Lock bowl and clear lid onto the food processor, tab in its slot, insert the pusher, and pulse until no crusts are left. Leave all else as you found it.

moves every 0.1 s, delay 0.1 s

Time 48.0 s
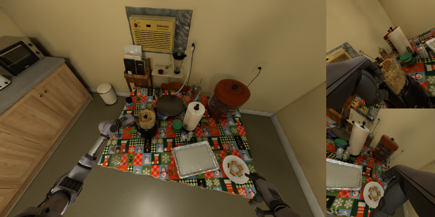C555 R607668248500600500534500594096t515488623i526605624m505606625r484606622l460602603e608605144 L445690349527593524430536438027t515476624i522435625m505433624r488457556l472460551e398644246 E520555

hold
hold
hold
hold
hold
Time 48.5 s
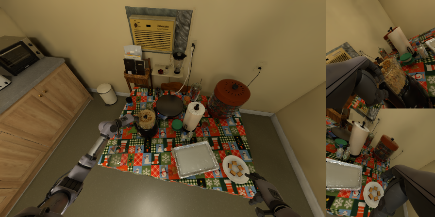C555 R607668248500600500534500594096t515488623i526605624m505606625r484606622l460602603e608605144 L445690349527593524430536438027t515476624i522435625m505433624r488457556l472460551e397644245 E520555

hold
hold
hold
hold
hold
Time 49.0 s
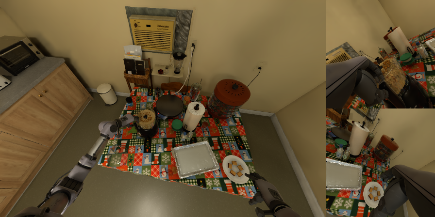C555 R607668248500600500534500594096t515488623i526605624m505606625r484606622l460602603e608605144 L445690349527593524430536438027t515476624i522435625m505433624r488457556l472460551e397644245 E520555

hold
hold
hold
hold
hold
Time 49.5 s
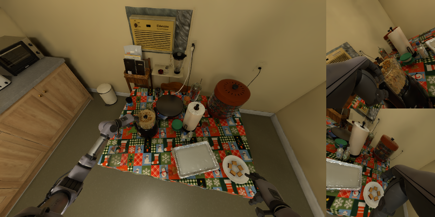C555 R607668248500600500534500594096t515488623i526605624m505606625r484606622l460602603e608605144 L445690349527593524430536438027t515476624i522435625m505433624r488457556l472460551e397644245 E520555

hold
hold
hold
hold
hold
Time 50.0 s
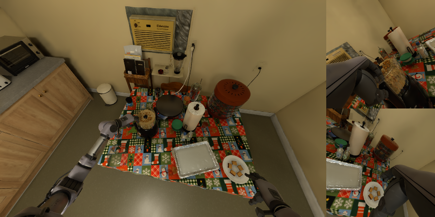C555 R607668248500600500534500594096t515488623i526605624m505606625r484606622l460602603e608605144 L445690349527593524430536438027t515476624i522435625m505433624r488457556l472460551e397644245 E520555

hold
hold
hold
hold
hold
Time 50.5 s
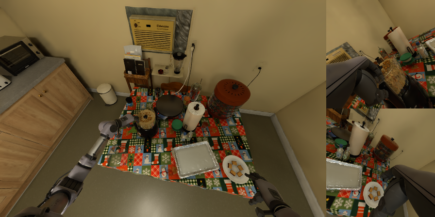C555 R607668248500600500534500594096t515488623i526605624m505606625r484606622l460602603e608605144 L445690349527593524430536438027t515476624i522435625m505433624r488457556l472460551e397644245 E520555

hold
hold
hold
hold
hold
